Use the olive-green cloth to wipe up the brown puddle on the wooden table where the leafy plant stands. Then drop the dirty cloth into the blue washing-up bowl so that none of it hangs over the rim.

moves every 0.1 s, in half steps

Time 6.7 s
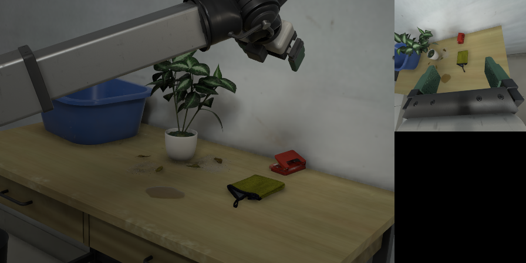C516 R538537522532551580585522451094e501520475

R497496500500500500478
R498506506496502499500
R499520517490504497500
R500542536484506495500
R501562548478508493500
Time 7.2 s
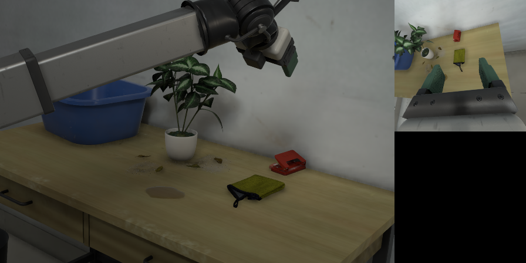C516 R539544527536557574583516447072e500522480

R501576561475510490500
R501584567473510492500
R502588570475508493500
R500586568478506496500
R499588570481504498500
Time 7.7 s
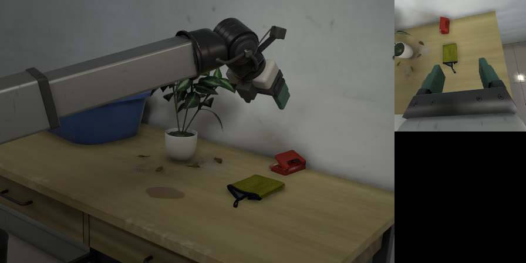C516 R540567544544569557580499440072e497537502

R499586573484504501500
R501588571488504503500
R498586572490504503500
R498586572494502505500
R498588572494502508500
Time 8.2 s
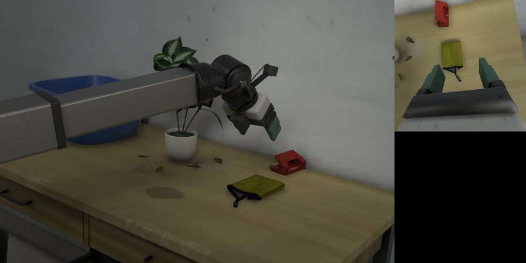C516 R540591563544575549578496438072e498555524

R500584568495502509500
R497578566497502510500
R498560552498502509500
R498544539498502506500
R497522523
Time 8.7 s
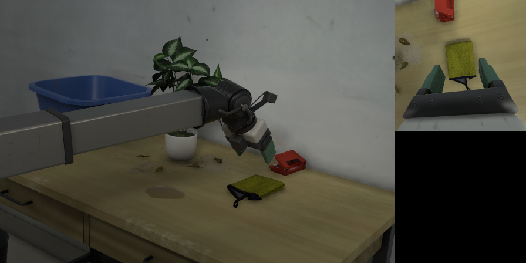C516 R540608577539580546577499436072e501570539

R498508509
R499500502502500501500
R498496499
hold
hold
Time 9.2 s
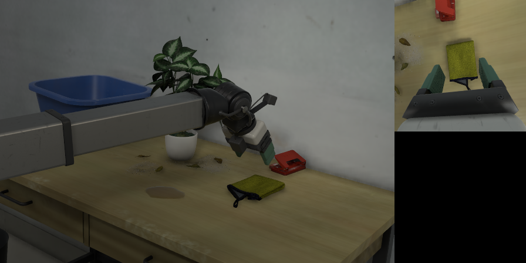C516 R540608577538580547577500436072e502571540

hold
hold
R497494500
hold
hold
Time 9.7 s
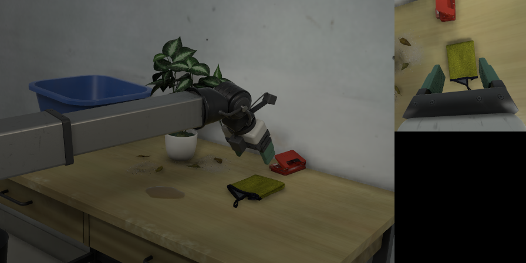C516 R540608577538580547577500436072e501571540

hold
R504512508
R509530517
R516552528
R518564532
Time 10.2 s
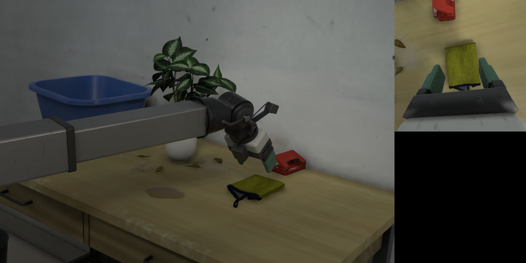C516 R543616581538580547577500436072e503577543

R515562527
R508554516
R501538508500498500500
R499528504500498500486
R500512503
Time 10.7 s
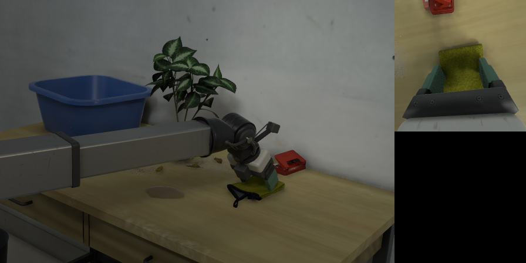C516 R545628584538580547578500437072e506589547

R500502503498500499490
R500500503498500499490
R500500503500500500490
R500500503500500500490
R500500503500500500490
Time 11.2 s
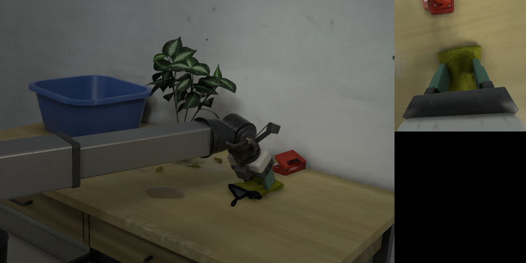C516 R545628585538580547578500437051e507589547

R500500503500500500490
R500500503500500500490
R500500503500500500490
R500502503500500500490
R500502503500500500490
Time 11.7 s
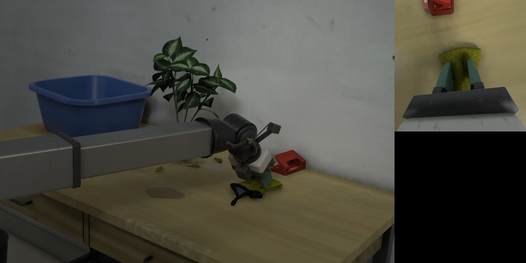C516 R546629585538580547577500437031e507589547

R500500503500500500490
R500502503500500500490
R499502502500500500490
R499502502500500500490
R499502502500500500490
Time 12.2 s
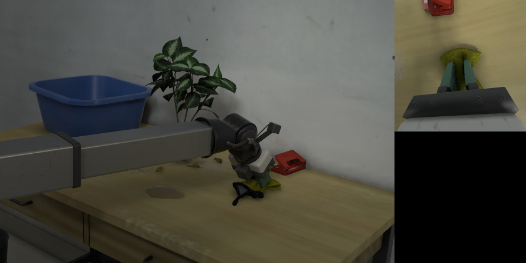C516 R546628585538579547577500437018e507589547

R499502502500500500491
R499502502500500500491
R499502502498500499491
R499502502498500499491
R499502502500500500492
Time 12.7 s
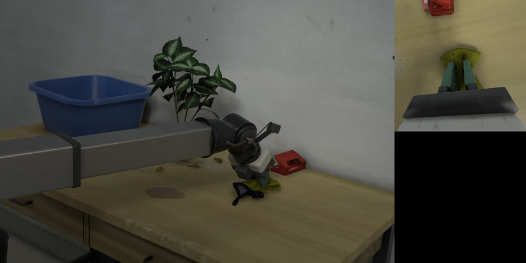C516 R546628585539579547577500437017e507589548

hold
hold
R494486501499498502500
R490468500499496502500
R474446498499492502500
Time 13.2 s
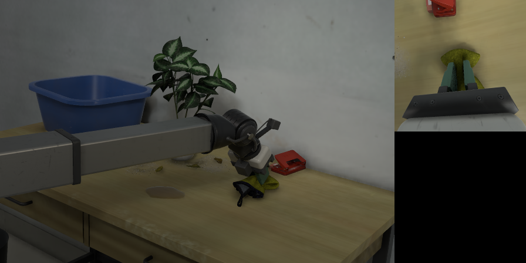C516 R545625585537580547579500438017e507587547

R456434491497490500500
R431438485497488500500
R412452483499486502500
R399474480499486502500
R397492479499486502500
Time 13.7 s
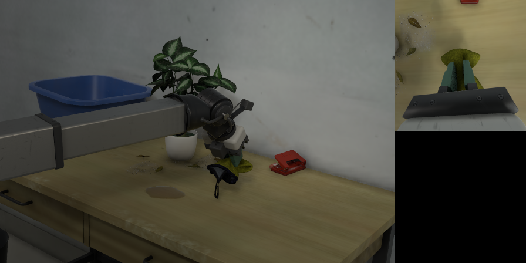C516 R527614581531581550584500446016e492575542

R400512479497486500500
R406530481497486500500
R424548487499486502500
R446558491499488502500
R469552494499490502500
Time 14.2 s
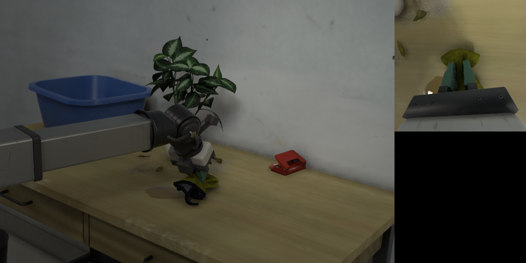C516 R505625577525582552590500457016e475584536

R484536498
R494518498500496500500
hold
hold
hold
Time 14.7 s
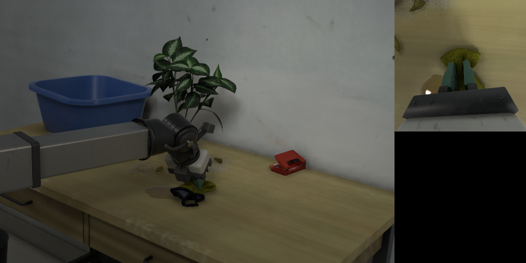C516 R504628577524582552591500459016e473588536

hold
hold
hold
R481502508
R465504516
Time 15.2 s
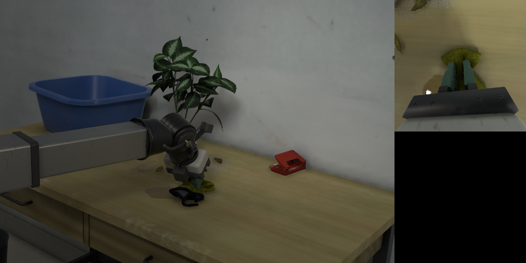C516 R502628578524582552591500459016e472588536

R450502522
R446502524
R442502526
R443502524
R443502524
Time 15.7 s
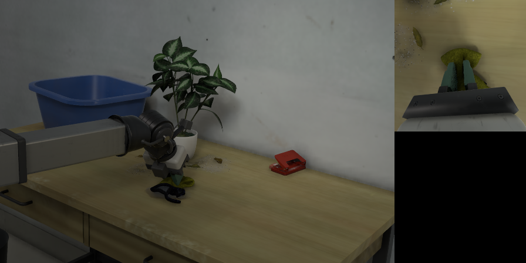C516 R489628583524582552591499459016e460588540

R442502526
R443502524
R443502519
R448502498
R460502477
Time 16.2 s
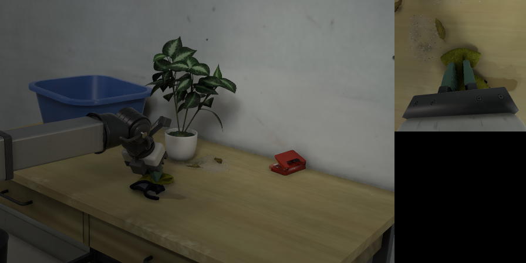C516 R476628586524582552591500459016e448588544

R485502463
R512502459
R535502464
R549502469
R554502476
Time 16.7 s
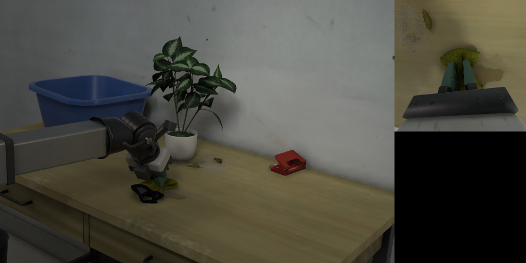C516 R482628577523582553591501459016e451588535

R557502476
R557502476
R556502477
R556502477
R551502473
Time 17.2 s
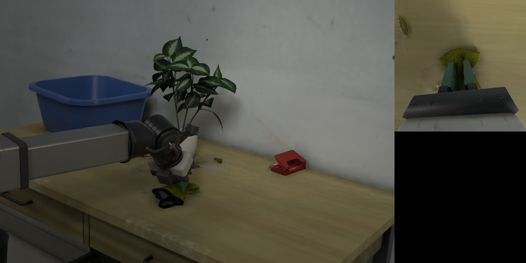C516 R495628571523582553591501459016e464588530

R535502464
R514502455
R485502463
R461502478
R447502497
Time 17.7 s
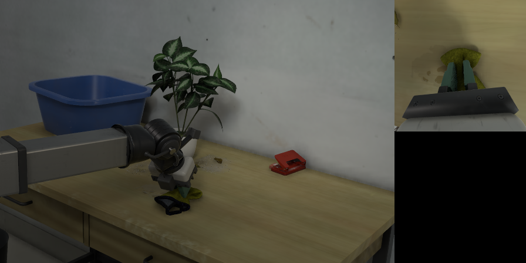C516 R495628564524582553591500459016e464588523

R442502513
R442502523
R442502526
R442502526
R442502526
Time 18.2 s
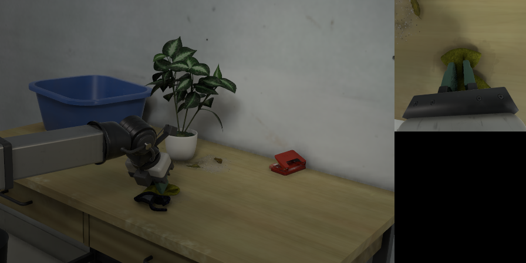C516 R480628569524582552591499459016e451588527

R443502524
R442502526
R442502526
R444500527
R445494528
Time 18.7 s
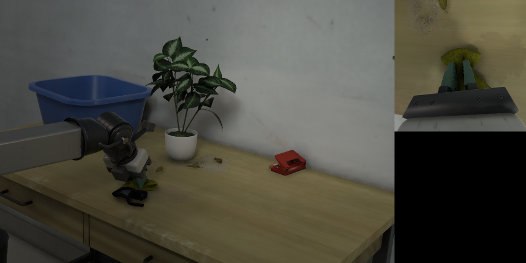C516 R466628575524582552591499459016e439588532

R452484529
R463460535
R474436540
R477420546
R477416546500498500500
